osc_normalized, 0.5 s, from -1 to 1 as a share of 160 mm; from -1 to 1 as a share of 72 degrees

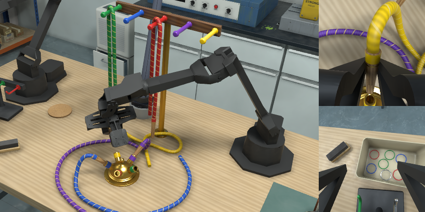R 323 -481 196, 52 16 -84, 11 -99 -11, 66. L 270 6 88, -35 -21 -91, -67 74 8, 11. Camera 1164 497 862, -78 -29 -55, -38 93 5

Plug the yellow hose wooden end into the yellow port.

[0.000, 0.000, 0.000, 0.000, 0.000, 0.000, -1.00, 0.072, 0.064, -0.071, -0.022, 0.025, 0.018, 0.83]
